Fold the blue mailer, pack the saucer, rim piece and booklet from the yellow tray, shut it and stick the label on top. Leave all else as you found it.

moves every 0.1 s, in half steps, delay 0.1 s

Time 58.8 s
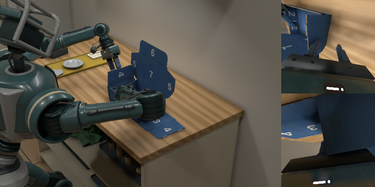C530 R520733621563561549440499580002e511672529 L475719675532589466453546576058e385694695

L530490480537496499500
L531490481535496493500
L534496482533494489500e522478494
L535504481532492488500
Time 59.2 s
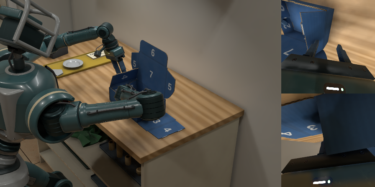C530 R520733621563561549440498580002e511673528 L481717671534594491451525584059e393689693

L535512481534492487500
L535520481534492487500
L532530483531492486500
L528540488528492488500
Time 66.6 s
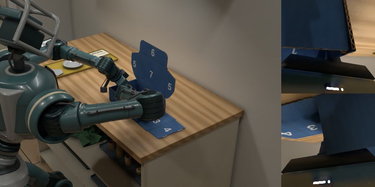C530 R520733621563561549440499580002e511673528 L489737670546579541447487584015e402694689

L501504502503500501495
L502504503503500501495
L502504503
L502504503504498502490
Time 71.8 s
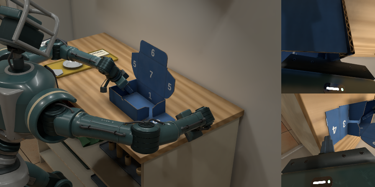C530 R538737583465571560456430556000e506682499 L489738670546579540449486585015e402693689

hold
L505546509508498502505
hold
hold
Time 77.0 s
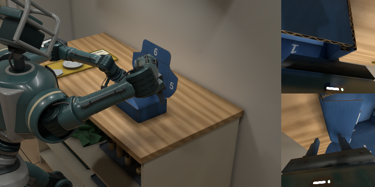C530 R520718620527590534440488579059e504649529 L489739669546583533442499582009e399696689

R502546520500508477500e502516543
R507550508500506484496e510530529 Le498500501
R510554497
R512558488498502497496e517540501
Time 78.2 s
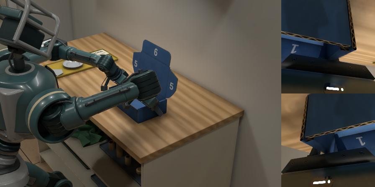C530 R521737622545583533444498583042e507659538 L489739669546583532443500582009e400695690

R511508491496502498460
R511506491496502498460
R513506487495504499466
hold
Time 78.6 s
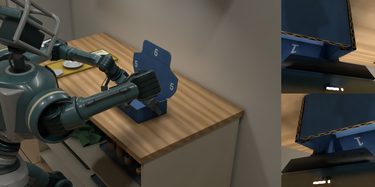C530 R520737623545582534443497582026e507659538 L489739668546583532444500583009e400695689

hold
hold
hold
hold
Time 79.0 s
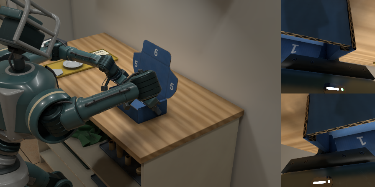C530 R521737621546583532444499583009e507658537 L489739668546583532444500583009e400695689

R509508499493502488506e500508516
R512508500487500478500e500516528
R513514502489502478500e500516531
R510522501490504487506e499514529
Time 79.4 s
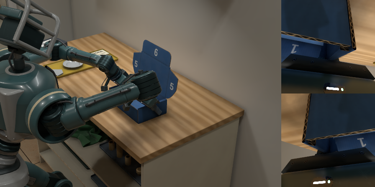C530 R522737621552580530443506582012e507660539 L489739668546583532443500582009e400695689

R510530501492504491506
R510536501491504493506
R512544500491504493500
R513548502491504493506
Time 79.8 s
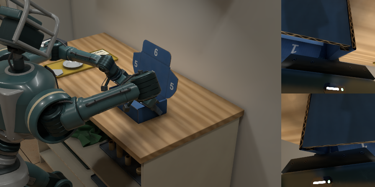C530 R522738622554579528443510582014e507661541 L489739668546583532443500582009e400695689

R513548502491504493500
R513548502
hold
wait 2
R509538504498504501504 L499514503500502500510
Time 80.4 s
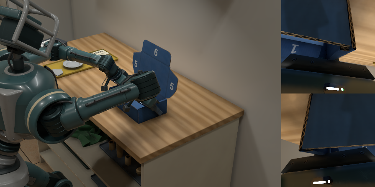C530 R522738622554579528443511581015e507661541 L489739668546583532443500582009e400695689

R507528503503504510510 L498510501500500500500
R505518504507502512505 L498506501
R505504504509500511512 L499498498502500499513
R504482502506500506500 L499478498
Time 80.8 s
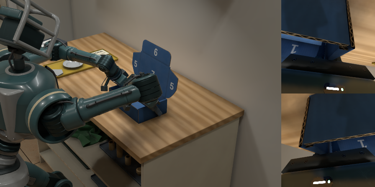C530 R521739622546583531442501582020e508662538 L488739668545583532442499582028e400695689

R502456499503500501514e495474484 L498452497501500497506
R492422495e488454479 L490422492
R485408483e486452469 L479408489
R487420459e489462446 L454420502
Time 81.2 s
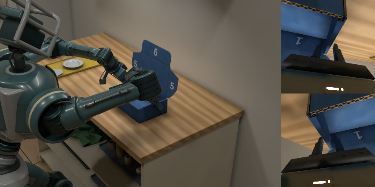C530 R520725621545583532442500582034e506655533 L486725667546583533442500582034e399688690

R494440431498502504500e491474424 L431438521499500503500
R504454409493502509500e491490403 L411454542497500507500
R513462394490500515500e486502392 L401460560495500508513
R522470384487498517500e484514388 L399468568495500508500
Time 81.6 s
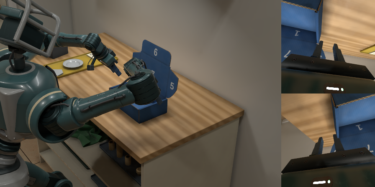C530 R520714606542585530443500582034e504652519 L472714673544584532442499582035e389684694

R525474382487500517503e480522393 L399472572495500508519
R528476383487500517500e476528402 L402476573495500508500
R528478383485500518500 L403478575495500508516
R530478384485500518500 L404478577495500508500
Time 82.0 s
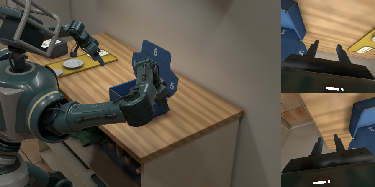C530 R526708579530593522442500581037e499658492 L448707690539588528443499582067e359682697

R533480384487500517500 L404480577495500508515
R532482390489500516500 L409482573495500508500
R528484399489500516500 L415484568495500508510
R526488415489500513500 L428488559
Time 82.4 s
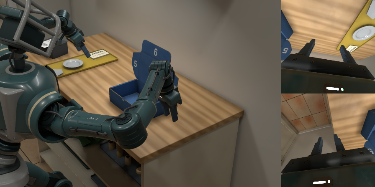C530 R531704558520597515442499581037e494664482 L431704704536590525443500582086e344682694

R523490433492500510500 L442492547498498504500
R514496461494500506500 L467494527
R505500485e496494498
L499502503
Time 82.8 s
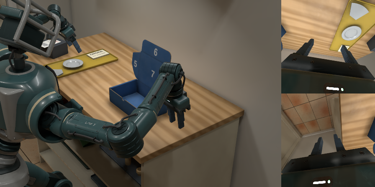C530 R534702547514598511441499581037e492668477 L421702712534591524443500582090e334682690

hold
hold
L502500499
hold
R499498498
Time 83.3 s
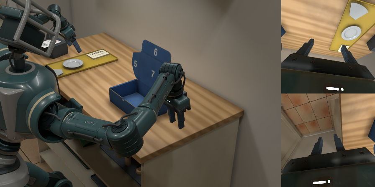C530 R534702547514599510442500581037e491667477 L421702712533591524442500582090e334682690

R496496498 L499498498
hold
L500500500
hold
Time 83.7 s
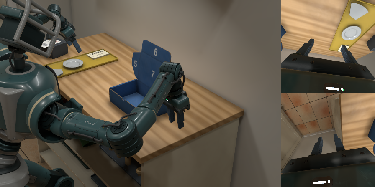C530 R534702546514599510442500581037e491667477 L421702711534591524443500582090e334682690

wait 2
B500504500
B500510501
B501518502
B501525503
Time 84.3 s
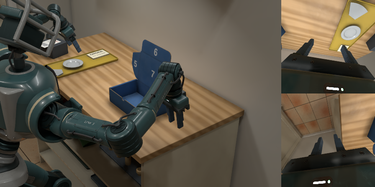C530 R533702548514599511441499581037e489667480 L419702714533591524442499582090e332682693

B501530503
B500533503
B501534503
B501533503
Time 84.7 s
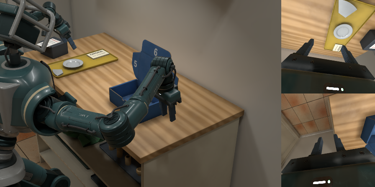C530 R527702559514599511441499581037e484667489 L412702723533591524442500581090e326682701

B501530503
B500525503
B500518502
B500511501
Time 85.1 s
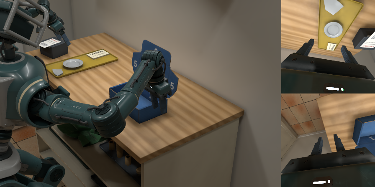C530 R519702571514599511440500580037e478667501 L403702734533591525441500581090e317682711

hold
hold
hold
hold
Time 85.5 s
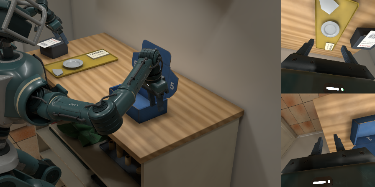C530 R518702573514599511440500580037e476667503 L401702736533591525441500581090e315682713

L500500500
hold
hold
L502532511500500500503
L505562520500500500515
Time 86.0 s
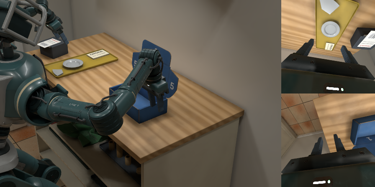C530 R518702573513599511440500580037e476667503 L402702736533591525441500581090e315682713

L505574525
L505568520498500501509
L503560512
L500550507
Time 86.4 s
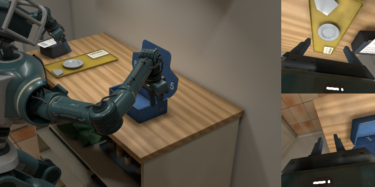C530 R518702573513599511440500580037e476667503 L402715740533591524441500581110e314683712

L499528503
L500510500
hold
hold
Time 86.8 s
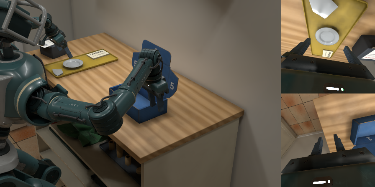C530 R518702573513599511440500580037e476667503 L402722741532592524441500581110e313684712

hold
hold
hold
L498500501
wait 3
L503528501
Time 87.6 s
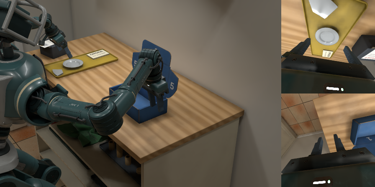C530 R518702573513599511440500580037e476667503 L402722741532591524441500581110e312684711

L504554500
L506564499
L506558499
L507548500
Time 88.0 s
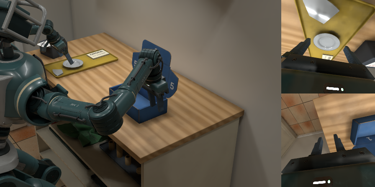C530 R518702573513599511440500580037e476667503 L403732741532592524441500581110e312685711

L506538503
L505530504
L504522502
L501512502
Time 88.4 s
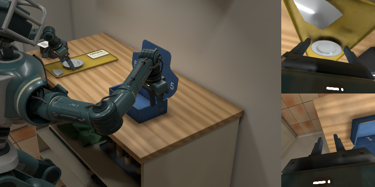C530 R518702573514599511440500580037e476667503 L404740742532591524441500581110e314687712

hold
hold
L505502504
L512500509
L517500513
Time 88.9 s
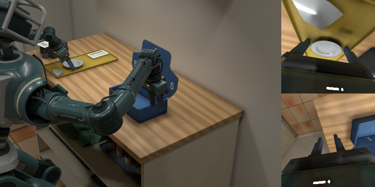C530 R518702573514598511440500580037e476667503 L405740742532592524441500581110e314687712

L520498514
L520498514
L520500514
L517500513
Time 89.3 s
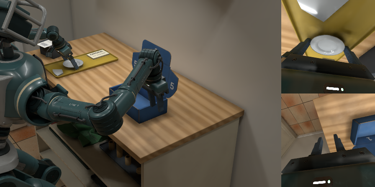C530 R518702573513599511440500580037e476667503 L409740745532592524441500581110e318688714

L516500512
L511500507
hold
hold
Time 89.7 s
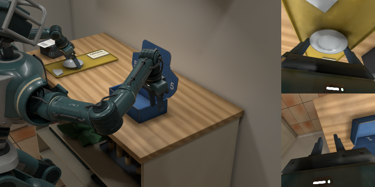C530 R518702573513599511440500580037e476667503 L412740747532592524441500581110e321689715

L500500500499500498460
L500500500499500498460
L500500500500500500460
L500500500500500500490
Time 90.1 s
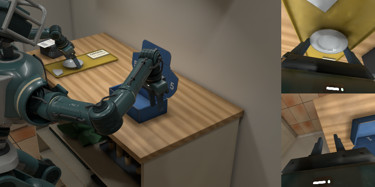C530 R518702573513599511440500580037e476667503 L412740747533591524441500581107e321689715

L500500500500500500490
L500500500500500500490
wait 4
L508456486
L522416469e514480508
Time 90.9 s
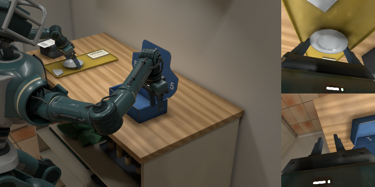C530 R518702573513599511440500580037e476667503 L412740747532592524441500581107e321689715

L541404447
L555422427
L567442411
L572456405
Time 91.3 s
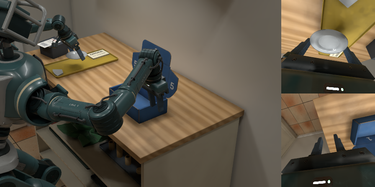C530 R518702573513599511440500580037e476667503 L421722734533591524441500581107e328686718

L576466403
L578474402
L578480400e606488504
L578484400e612486494
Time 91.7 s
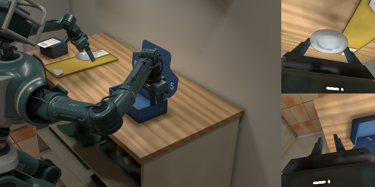C530 R518702573514599511440500580037e476667503 L437715714533591524441500581107e347685721

L579486401e614486485
L579490401e612486475
L579492401
L579494401
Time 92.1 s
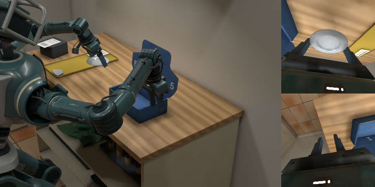C530 R518702573513599511440500580037e476667503 L454713693533591524441500580107e371681718

L581494400
L581498400
L582500402
L583502404e591488422
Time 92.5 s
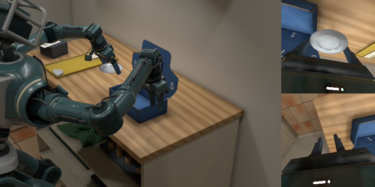C530 R518702573514599511440500580037e476668503 L471712672532592524441500580107e394679707

L584506406e585486415
L583510408502502499500e578488407
L579516417
L573520430
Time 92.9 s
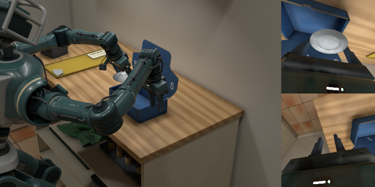C530 R518702573513599511440500580037e476667503 L490714650532591525441499581107e415677683

L561526449
L546530467
L526522485
hold
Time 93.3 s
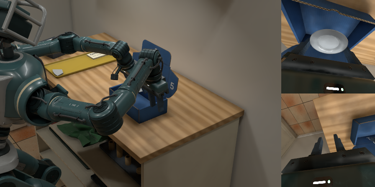C530 R518702573513599511440500580037e476667503 L500719642533591524441499581107e422679671

hold
hold
L501524502
L500550500
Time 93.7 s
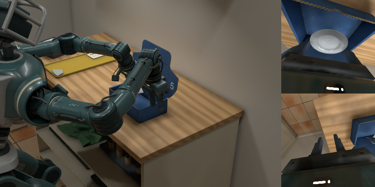C530 R518702573513599511440500580037e476667503 L500719642533591524441500581107e421679672

L500570500
L500572500e499532503
L500564500
L500550500
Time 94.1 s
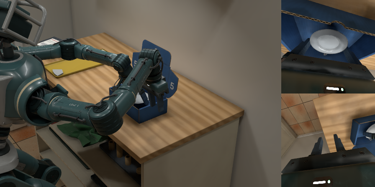C530 R518702573513599511440500580037e476667503 L500734642533591524441500581107e421686672

L500534500
L500522500
L500510500
L500504500
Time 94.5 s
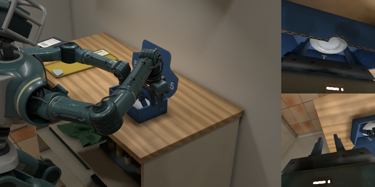C530 R518702573513599511440500580037e476667503 L500740642533591524441500581107e421690672

hold
hold
L500502500500500500510
hold
L493492495
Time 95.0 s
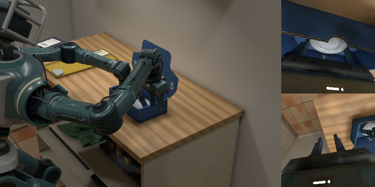C530 R518702573513599511440500580037e476667503 L500740642533591524441500581110e421690672

L483474487
L477444488
L478412501
L469400522e483446535
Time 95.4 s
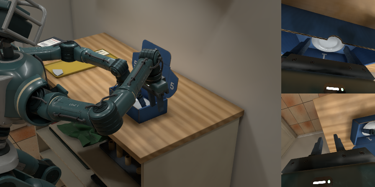C530 R518702573513599511440499580037e476667503 L497735640533591524441500581110e421688674

L449406543e470446556
L429428561498498501500
L416452574498494501500
L409472582497484502496
